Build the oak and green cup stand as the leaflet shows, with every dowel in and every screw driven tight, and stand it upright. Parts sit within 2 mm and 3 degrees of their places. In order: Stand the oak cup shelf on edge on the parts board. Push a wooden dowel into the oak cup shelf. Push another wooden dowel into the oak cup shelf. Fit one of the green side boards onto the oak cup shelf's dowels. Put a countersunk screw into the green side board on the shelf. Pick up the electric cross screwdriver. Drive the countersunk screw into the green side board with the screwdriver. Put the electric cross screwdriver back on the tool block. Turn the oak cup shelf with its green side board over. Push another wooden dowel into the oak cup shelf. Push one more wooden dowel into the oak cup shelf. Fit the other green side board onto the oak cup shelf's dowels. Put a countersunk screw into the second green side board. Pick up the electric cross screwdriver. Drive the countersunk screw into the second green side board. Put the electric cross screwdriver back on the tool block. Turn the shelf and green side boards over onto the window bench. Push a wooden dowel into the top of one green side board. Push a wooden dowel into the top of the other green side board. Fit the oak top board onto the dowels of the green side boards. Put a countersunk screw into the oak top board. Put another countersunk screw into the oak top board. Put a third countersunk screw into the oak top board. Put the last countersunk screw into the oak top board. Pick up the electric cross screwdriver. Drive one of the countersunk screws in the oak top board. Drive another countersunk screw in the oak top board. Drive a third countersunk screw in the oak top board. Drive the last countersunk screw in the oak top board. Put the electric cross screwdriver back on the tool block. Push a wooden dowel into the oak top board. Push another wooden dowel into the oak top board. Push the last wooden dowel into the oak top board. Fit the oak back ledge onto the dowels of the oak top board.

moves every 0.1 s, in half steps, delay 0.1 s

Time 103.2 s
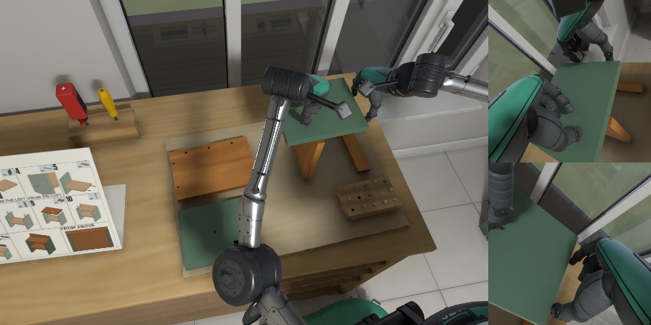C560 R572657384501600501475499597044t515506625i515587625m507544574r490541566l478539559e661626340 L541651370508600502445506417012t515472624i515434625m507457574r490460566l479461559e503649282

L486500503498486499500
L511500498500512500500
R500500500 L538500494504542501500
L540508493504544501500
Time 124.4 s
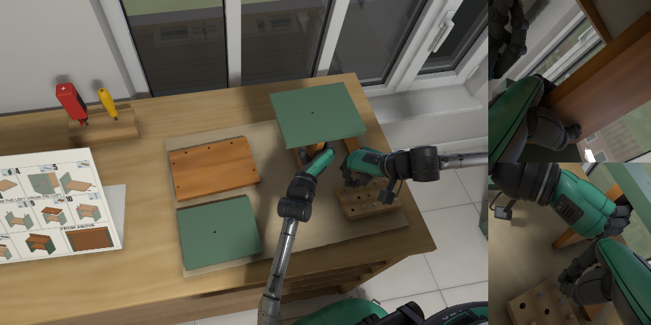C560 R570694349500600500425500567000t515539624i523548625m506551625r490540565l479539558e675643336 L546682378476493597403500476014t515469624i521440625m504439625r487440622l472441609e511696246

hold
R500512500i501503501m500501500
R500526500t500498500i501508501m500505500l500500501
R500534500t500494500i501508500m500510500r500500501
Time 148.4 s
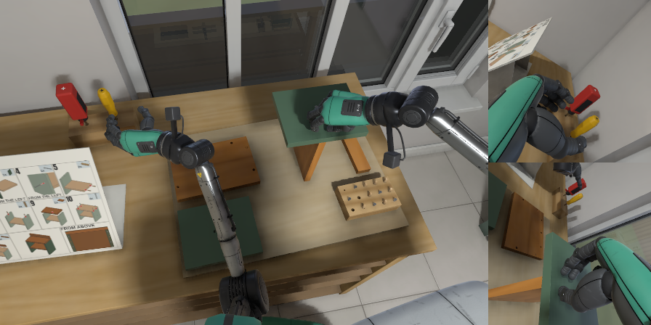C560 R547657366489592537403482516015t514532624i523562625m507563625r491540566l479539559e637637293 L432660375456524587589500545054t515488624i521419626m503419625r488418622l473416609e502696280

hold
hold
R497500501500500500500
Rt507494502
R496502499
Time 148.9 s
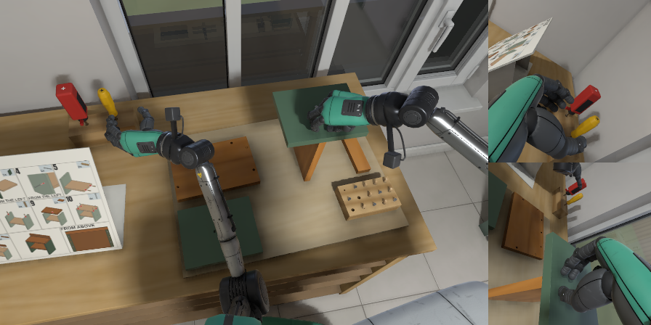C560 R547657366489592537403482516016t515531624i523562625m507563625r491540566l479539559e637637293 L432660375456524587589500545054t515488624i521419626m503419625r488418622l473416609e502696280

R494504498
Rt503498500
hold
Rt503499500
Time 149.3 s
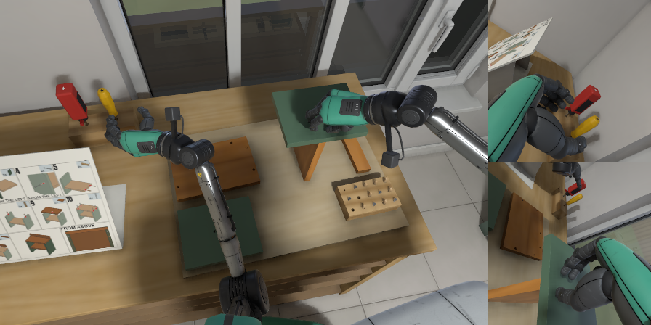C560 R546656366489592538403482516018t517529625i523562625m507563625r491540566l479539559e637637293 L432660375456524587589500545054t515488624i521419626m503419625r488418622l473416609e502696280

Rt502499500
L494502501
R500506500t501499500 L462510514e449504505
R500508500t501499501 L426518526500498500500e399502508
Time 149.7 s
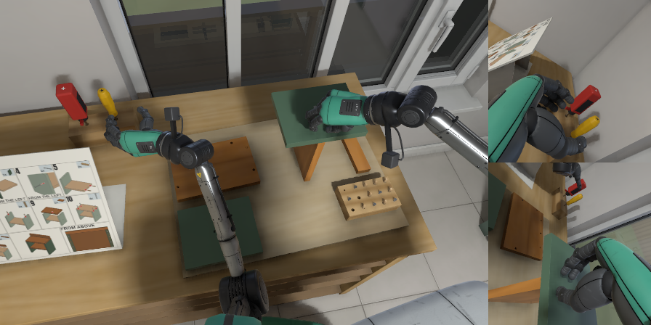C560 R546657366489592538403482516017t517530624i523562625m507563625r491540566l479539559e637637293 L431660375456524587589500545054t515488624i521419626m503419625r488418622l473416609e502696280

R497510501t501499501 L404524530500496500500e379496506
Rt501499501 L401524531e395484507
Rt500499500 L404524530498498499500e424478514
L405522531498496499500e445472521
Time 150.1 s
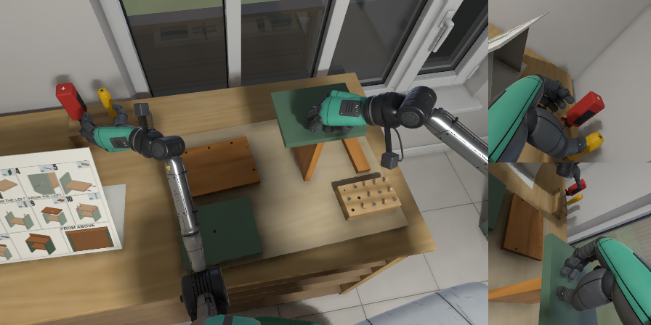C560 R546657366489592538403482516016t516531625i523562625m507563625r491540566l479539559e637637293 L412665381454524586588500547054t515488624i521419626m503419625r488418622l473416609e481695281

L405524531
L409522529500498500500
L442516519501498498500
Rt500497501 L478508507
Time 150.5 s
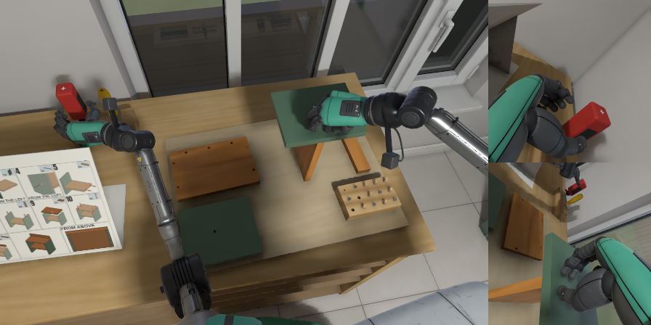C560 R546657366489592538403482516015t516532624i523562625m507563625r491540566l479539559e637637293 L393670387453524585587500549054t515488624i521419626m503419625r488418622l473416609e470689286

Rt500498501
hold
hold
hold
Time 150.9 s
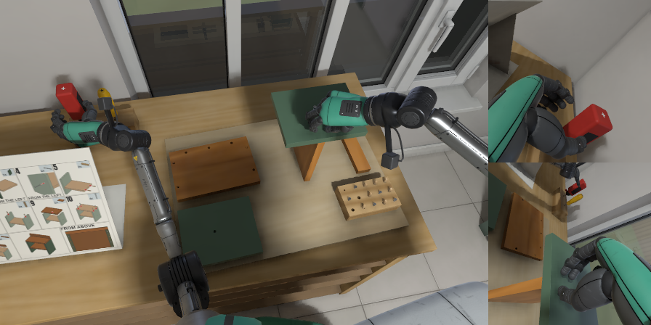C560 R546657366489592538403482516015t515532624i523562625m507563625r491540566l479539559e637637293 L393670387452524585587500549054t515488624i521419626m503419625r488418622l473416609e469687287

Rt501497501
hold
L501502503
hold
hold
